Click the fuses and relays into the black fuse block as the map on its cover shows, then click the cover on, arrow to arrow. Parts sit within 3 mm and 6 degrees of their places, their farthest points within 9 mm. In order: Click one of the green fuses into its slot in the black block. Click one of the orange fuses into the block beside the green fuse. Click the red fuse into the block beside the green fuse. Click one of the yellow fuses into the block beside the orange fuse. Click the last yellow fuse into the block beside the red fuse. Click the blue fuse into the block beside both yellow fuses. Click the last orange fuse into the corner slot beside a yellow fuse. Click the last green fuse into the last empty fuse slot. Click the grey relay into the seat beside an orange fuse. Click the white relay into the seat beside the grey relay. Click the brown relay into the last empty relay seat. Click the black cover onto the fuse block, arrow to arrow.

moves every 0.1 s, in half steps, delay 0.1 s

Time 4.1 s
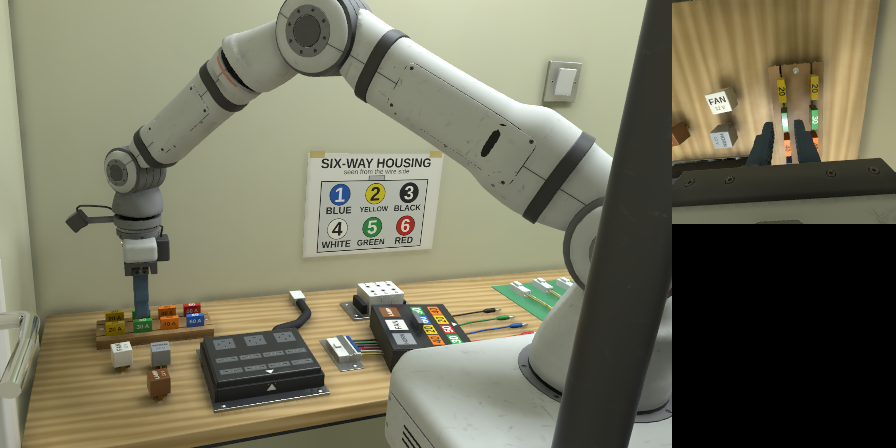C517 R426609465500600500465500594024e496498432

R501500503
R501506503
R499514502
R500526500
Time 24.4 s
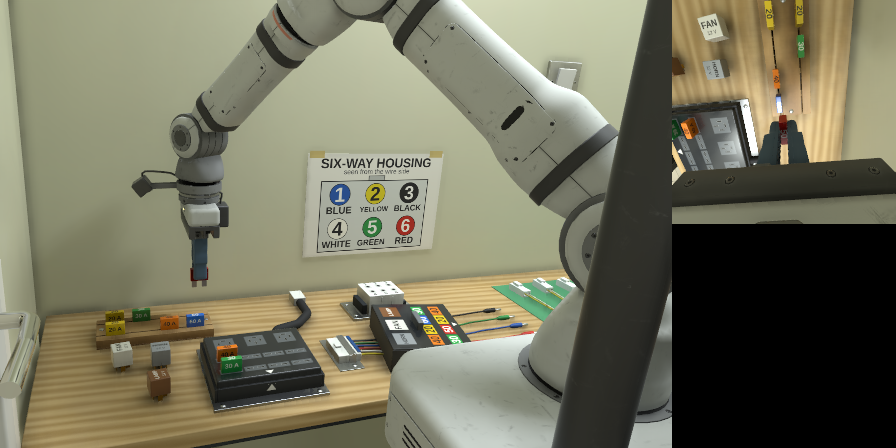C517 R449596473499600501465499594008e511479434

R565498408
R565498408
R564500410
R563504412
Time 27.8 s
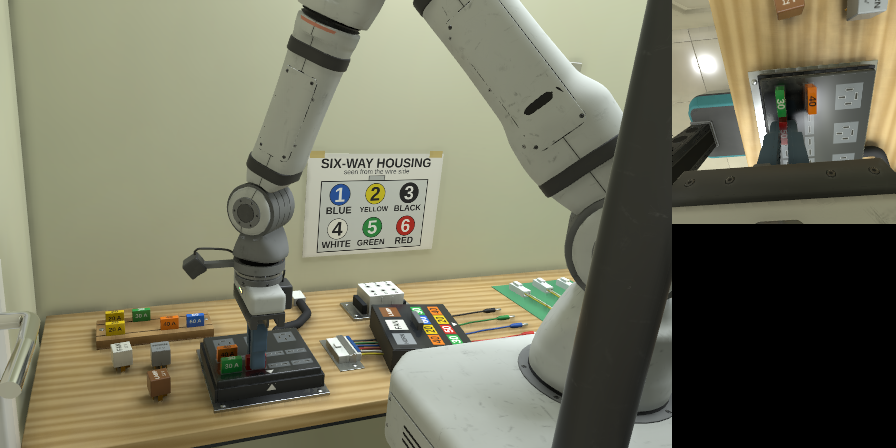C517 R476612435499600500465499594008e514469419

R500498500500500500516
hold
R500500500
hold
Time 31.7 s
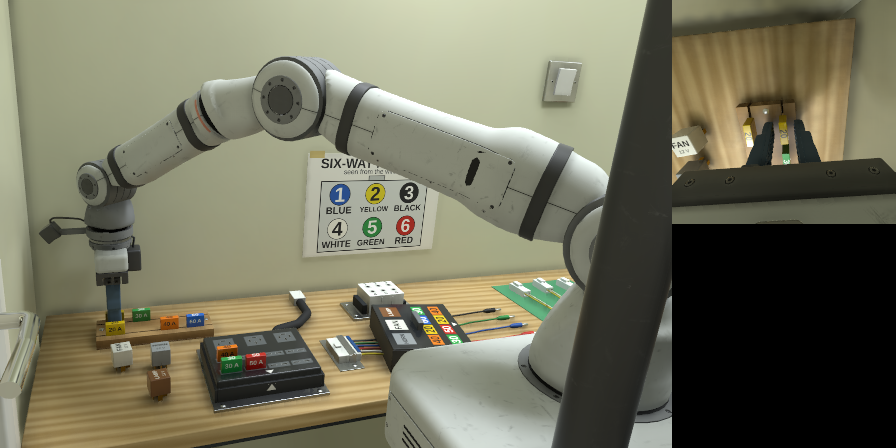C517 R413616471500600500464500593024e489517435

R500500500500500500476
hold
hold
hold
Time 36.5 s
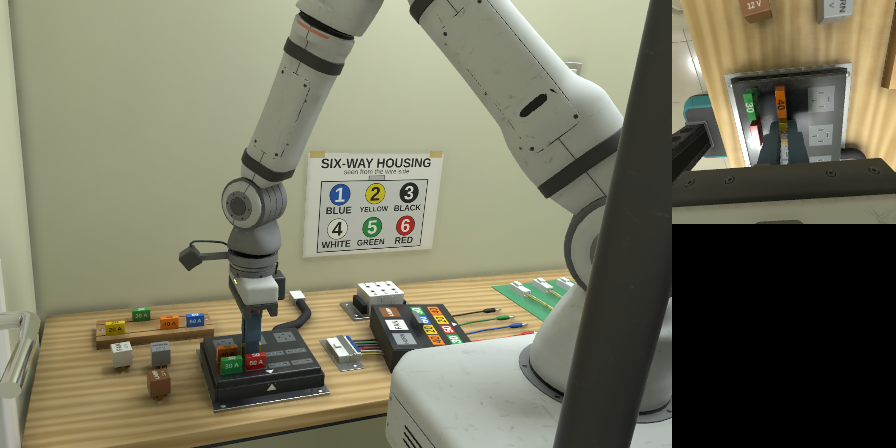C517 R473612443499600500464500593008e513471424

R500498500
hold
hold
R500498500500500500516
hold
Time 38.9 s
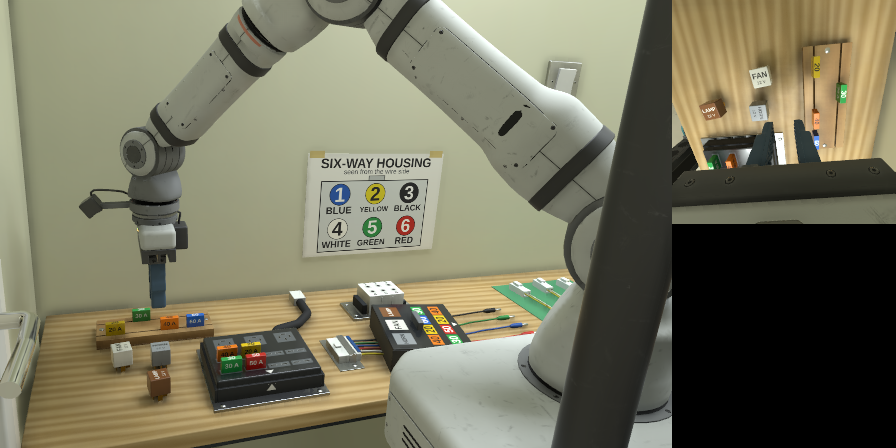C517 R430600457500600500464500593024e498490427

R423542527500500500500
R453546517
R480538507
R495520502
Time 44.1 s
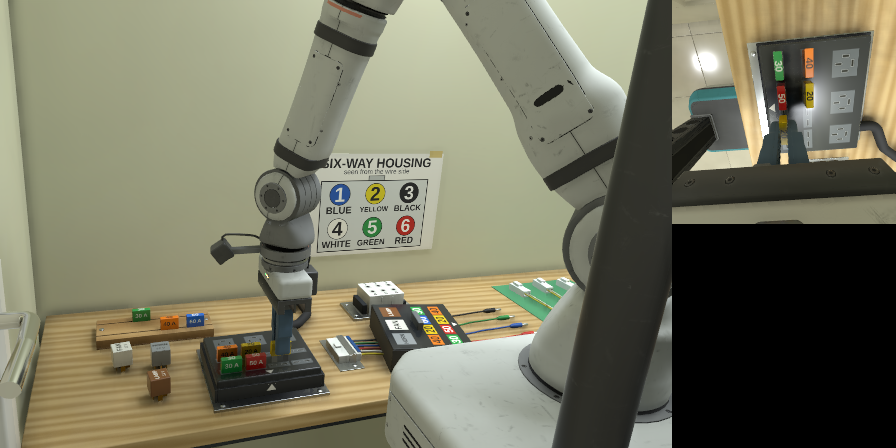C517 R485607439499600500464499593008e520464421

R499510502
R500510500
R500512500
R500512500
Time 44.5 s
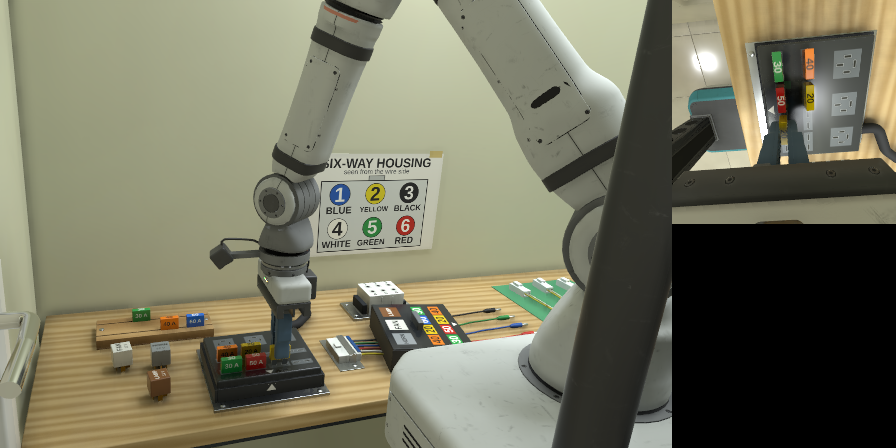C517 R484609439499600500465500593008e519465421

R500514500
R500516500
R500518500
R500522500
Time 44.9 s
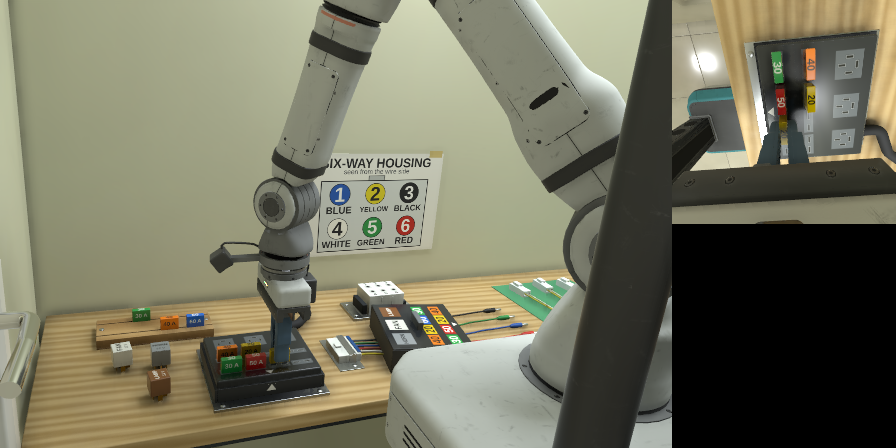C517 R484610439499600500464499593008e518466422

R500524500
R500522500
R500514500
R500510500
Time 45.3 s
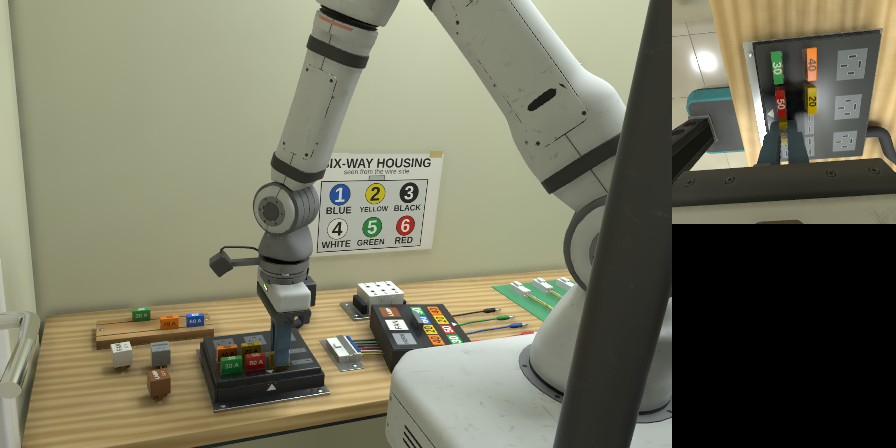C517 R484612439499600500464499593008e517467422

R500506500
R500500500
R500498500
hold
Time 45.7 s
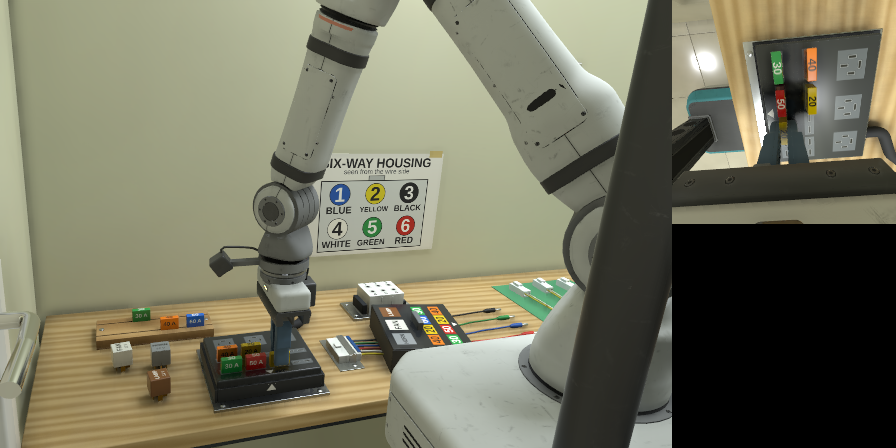C517 R484612439499600500464499593008e517467422

hold
R500498500500500500516
hold
hold
R500500500
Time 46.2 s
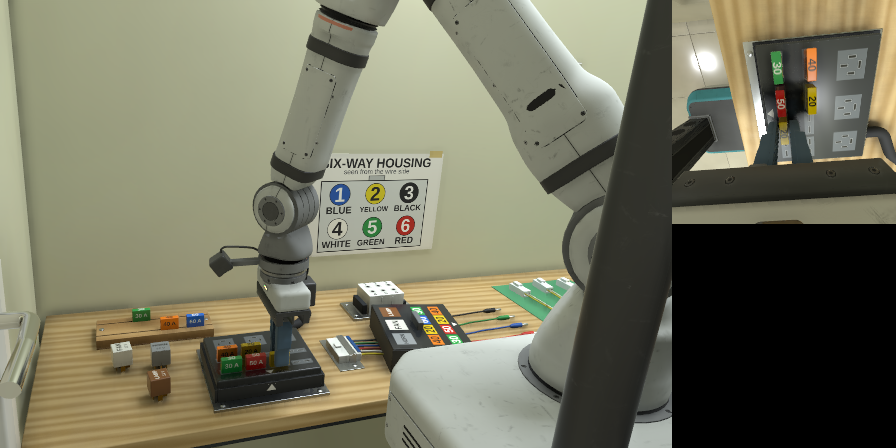C517 R484611439499600500464500593017e517467422

hold
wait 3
R500488500
R500472500
R495450504
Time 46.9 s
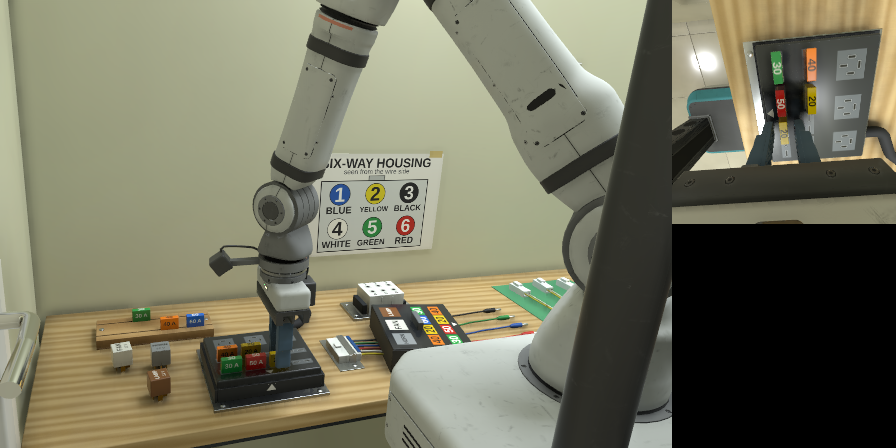C517 R484611439499600500464500593024e518467422

R486440513
R461454536
R438476557
R421494570
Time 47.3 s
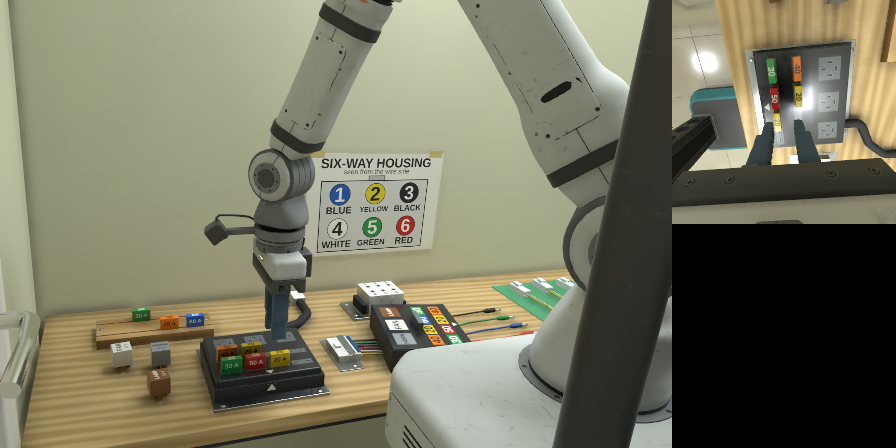C517 R479600443499600500464499593024e523463421

R421498570
R421500570
R421500570
R421504570500500500500
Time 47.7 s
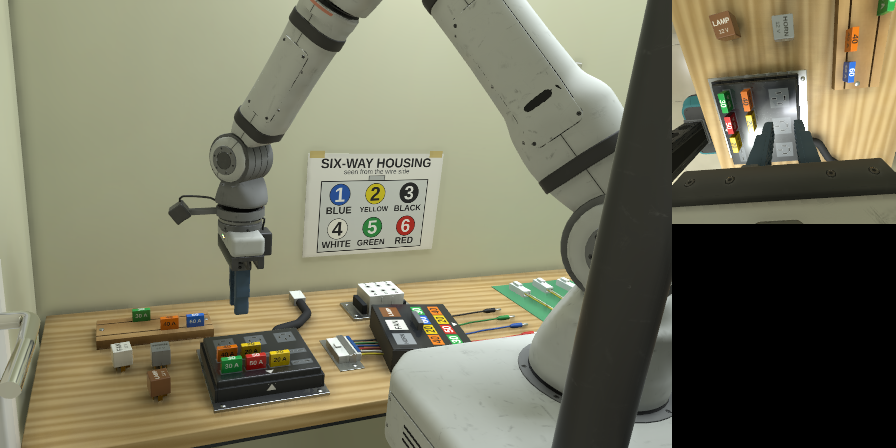C517 R465599456499600500464500593024e517469427

R425510568
R436528556
R450544543
R473544524
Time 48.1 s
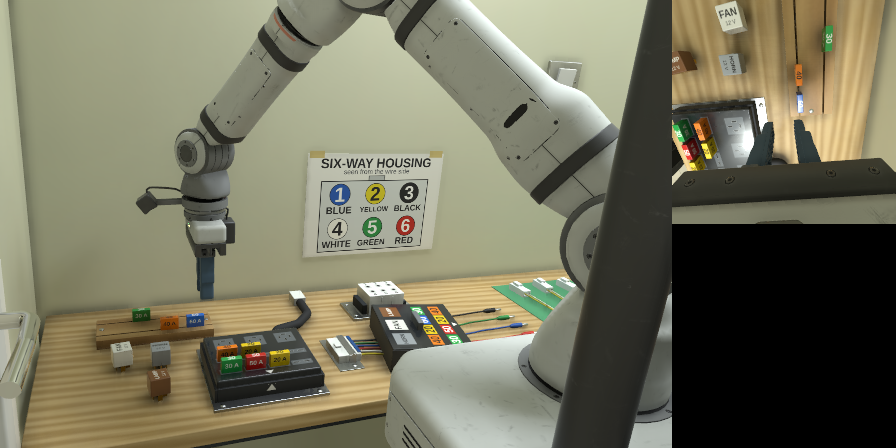C517 R450602470500600500464500593024e509481434

R490534510
R499518502
hold
hold
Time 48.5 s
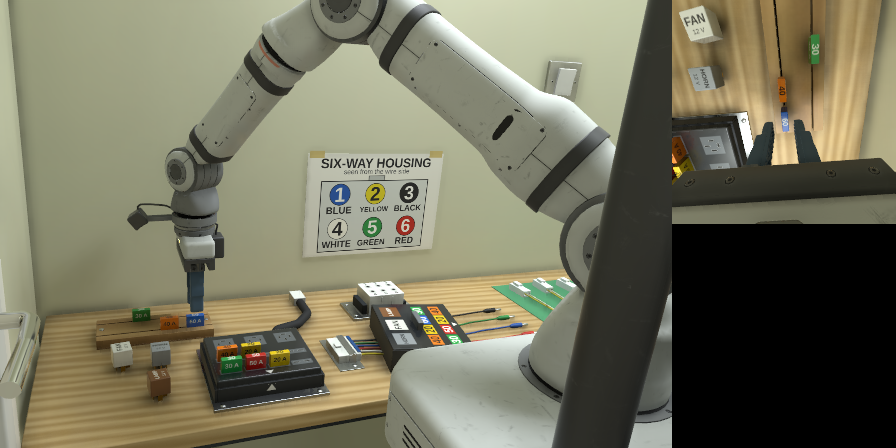C517 R446609473500600500464500593024e505488437

hold
R500504500
R499514502
R499526502
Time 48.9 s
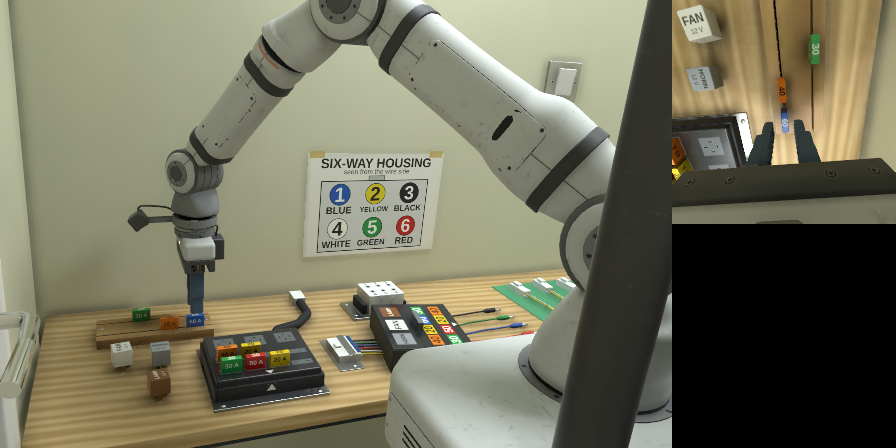C517 R446610473499600500464500593024e505488437

R500532500
R500526500
R500518500
R500508500
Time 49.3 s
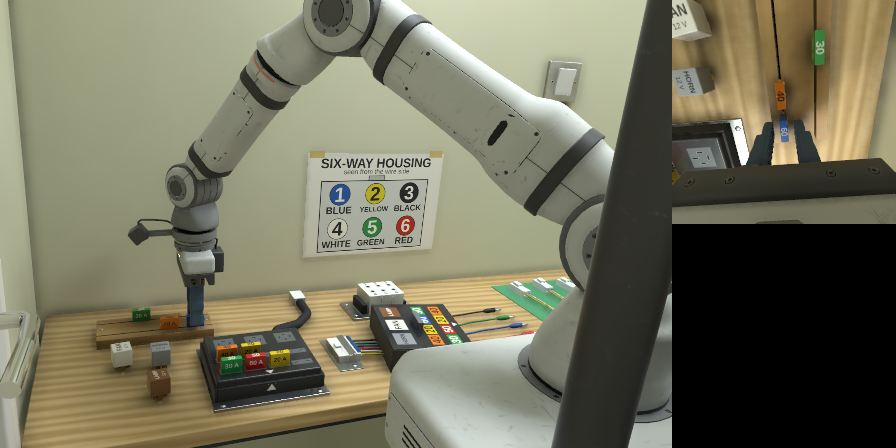C517 R446616473500600500464500593024e503492438

hold
hold
R500500500501500498476
hold
hold
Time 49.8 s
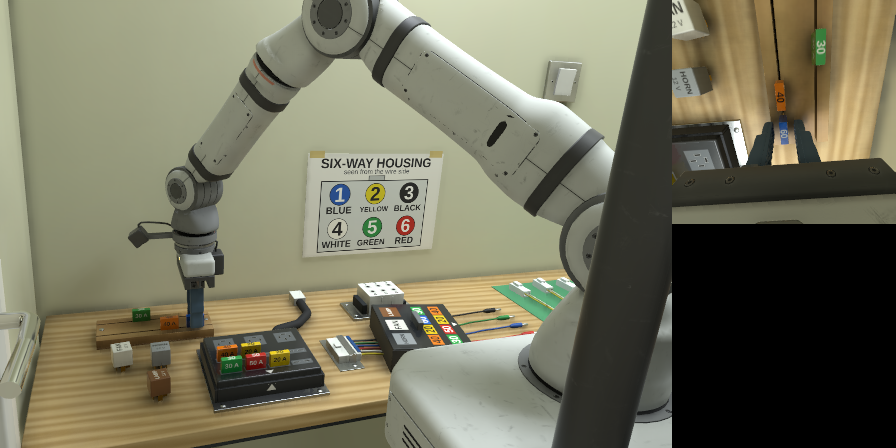C517 R446616473500600500464500593024e503492438

hold
hold
hold
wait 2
R500486500
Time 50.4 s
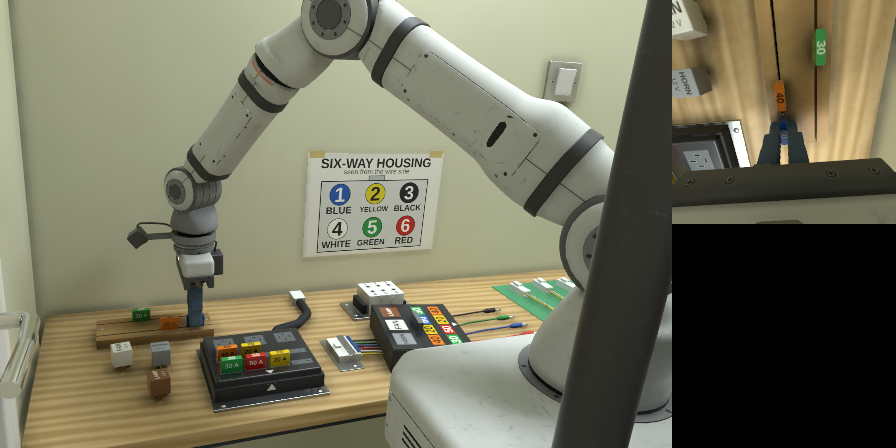C517 R446616473500600500464500593008e502493438

R500470500
R501444498
R508428493
R525420480
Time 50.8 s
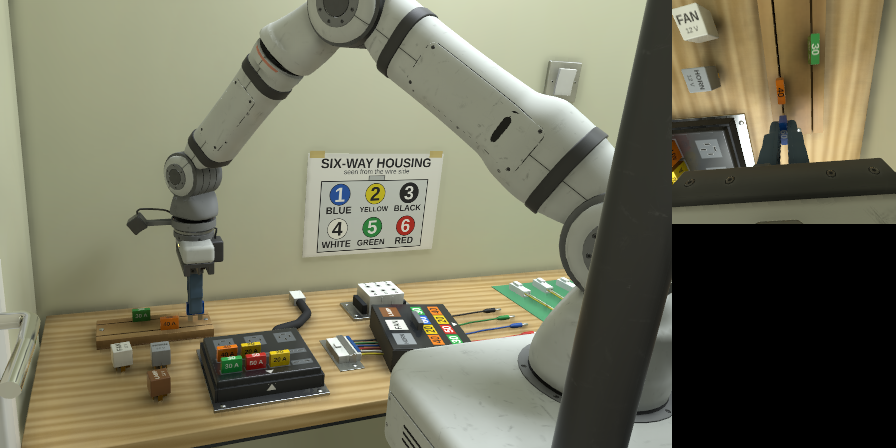C517 R446609473500600500464500593008e504489437

R545426466
R565450450
R578478439
R585494435
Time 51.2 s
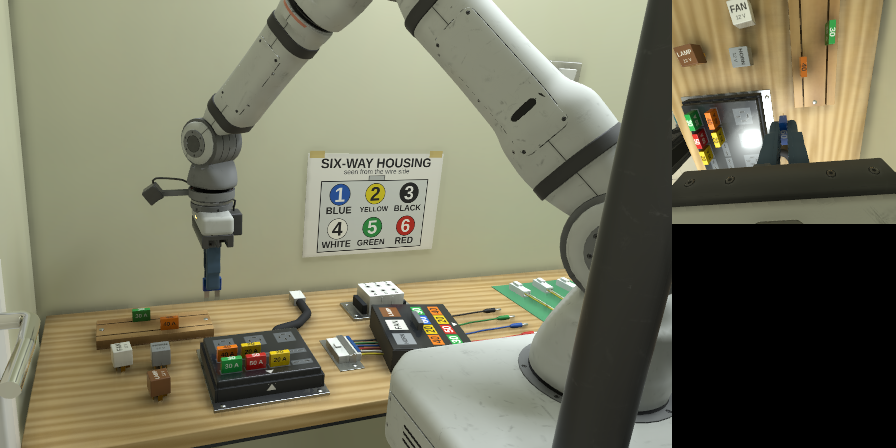C517 R456596465500600501464499593008e513475431

R585498435
R585504435
R581512438499500502500
R564534451
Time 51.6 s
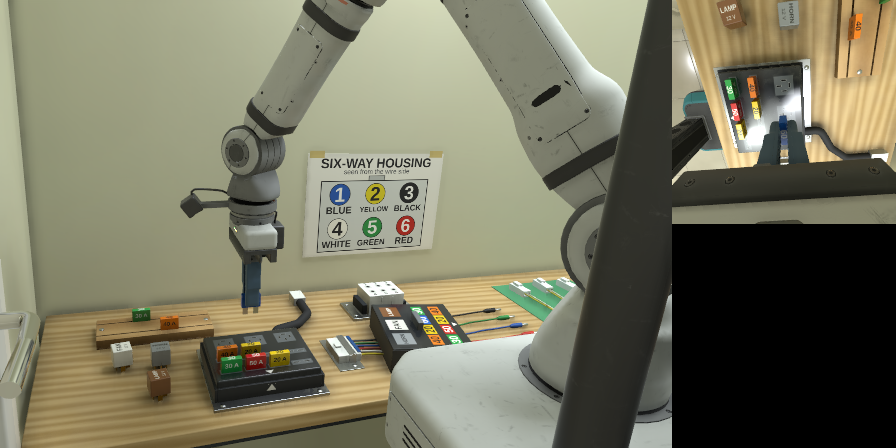C517 R474597452500600501464499593008e522465424

R544552467
R521554482
R506538494
R501518498
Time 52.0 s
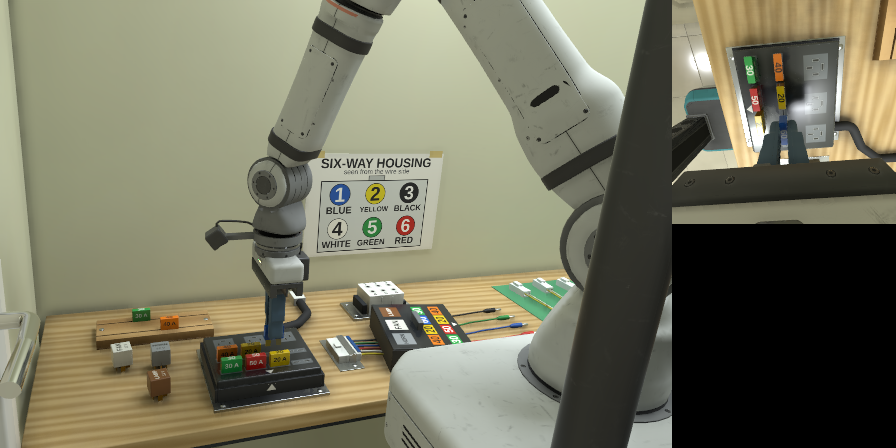C517 R481606446499600500464500593008e521465424

hold
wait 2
R500500500
R499504502
R499508502
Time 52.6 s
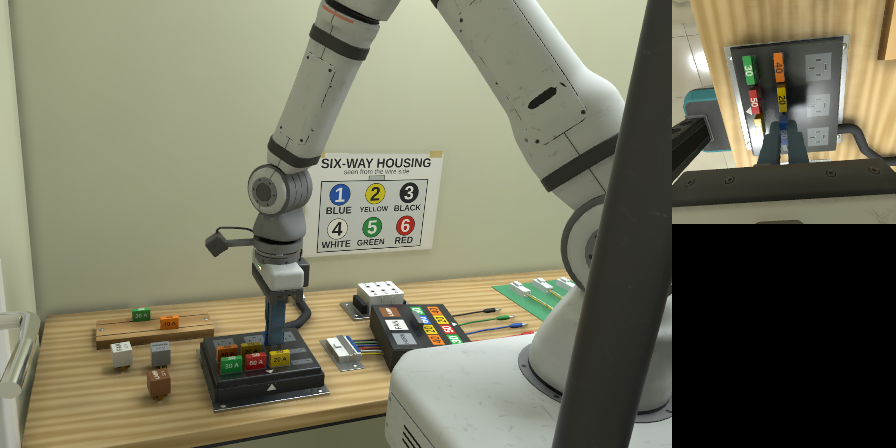C517 R481607446499600500464499593008e520466424

R500510500
R500512500
R500512500
R500514500500500500500
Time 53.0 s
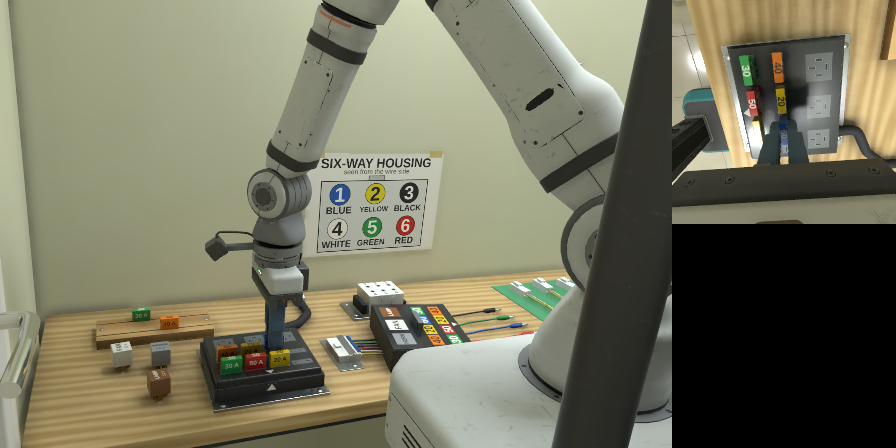C517 R481609446499600500464499593008e519467425

R500516500
R500516500
R500520500
R500524500
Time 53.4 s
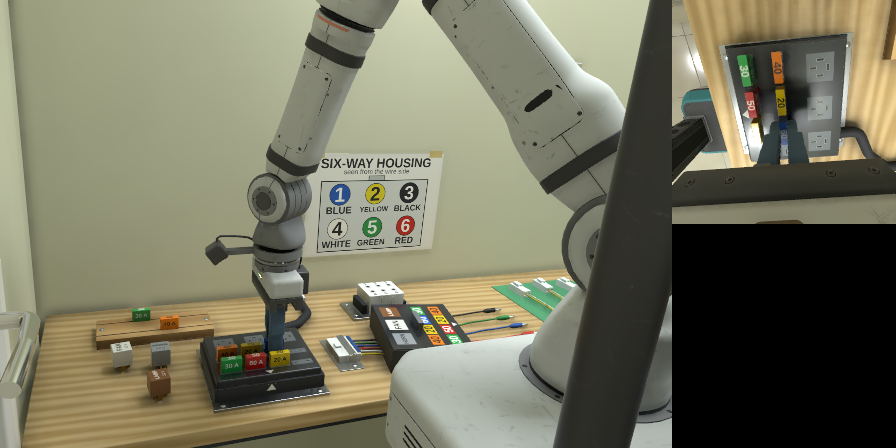C517 R481611446499600501464499593008e518468426

R500524500
R500518500
R500512500
R500508500
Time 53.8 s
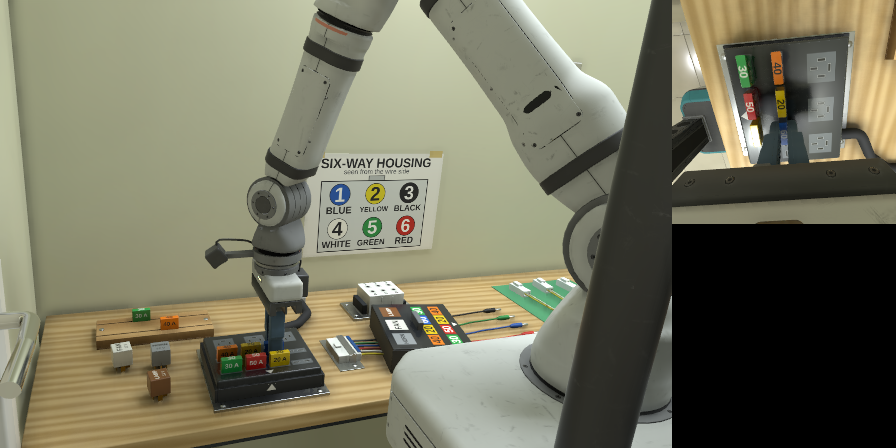C517 R481612446499600501465499593008e517469426

R500504500
R500498500
hold
hold
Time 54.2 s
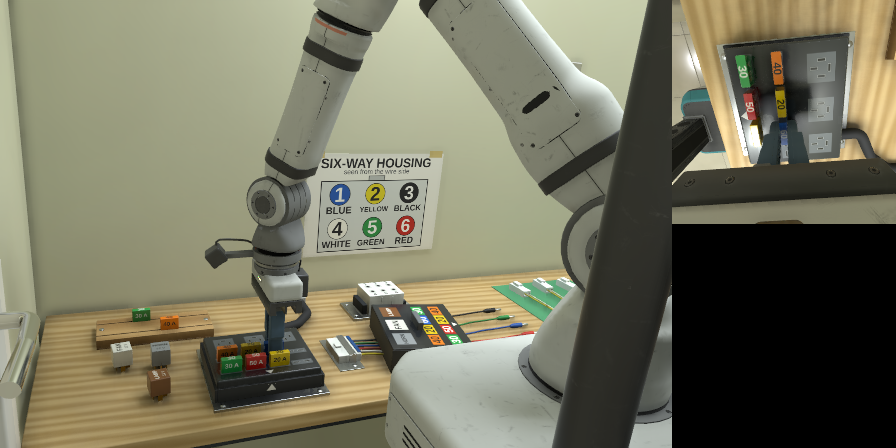C517 R481612446500600501465499593008e517469426

R500498500500500500516
hold
R500500500
hold
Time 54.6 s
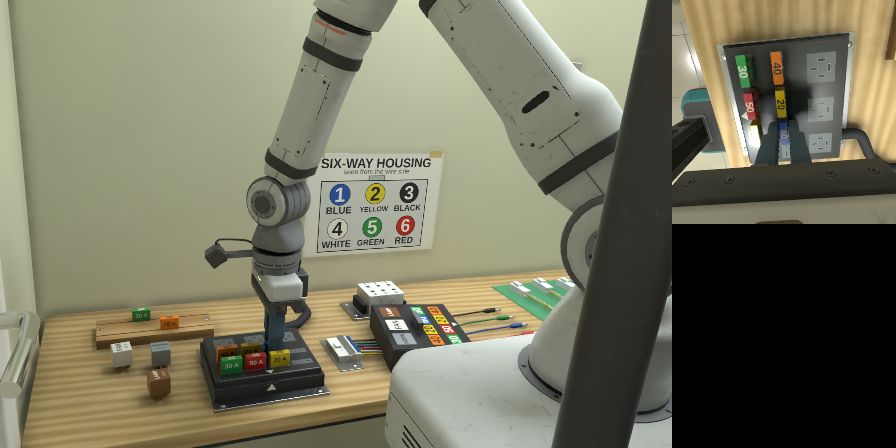C517 R481612446500600500465499593016e517469426

hold
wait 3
R500488500
R500472500
R494450503
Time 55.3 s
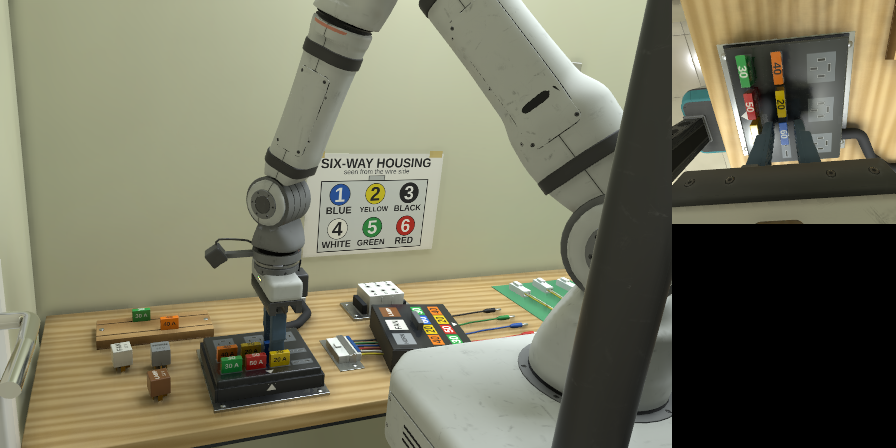C517 R481611446500600500465500593024e517469426

R483440509
R454452525
R426476538
R407494546
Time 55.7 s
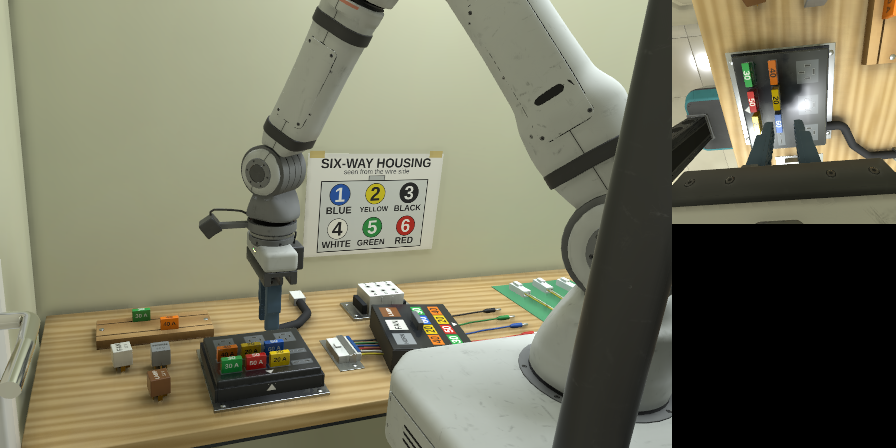C517 R477600448499600501464499593024e522464423

R406500548
R409500547
R408500549
R406504548
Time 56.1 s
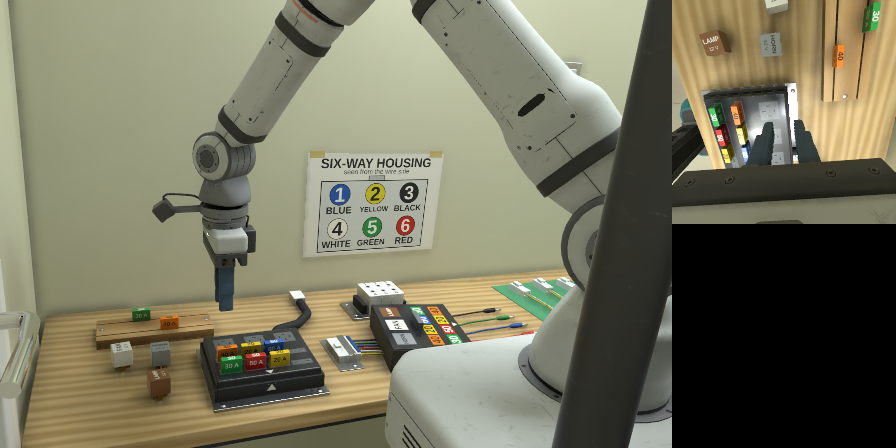C517 R458600458500600500464500593024e514472427

R409510547500500500500
R425526540
R444542530
R468544516
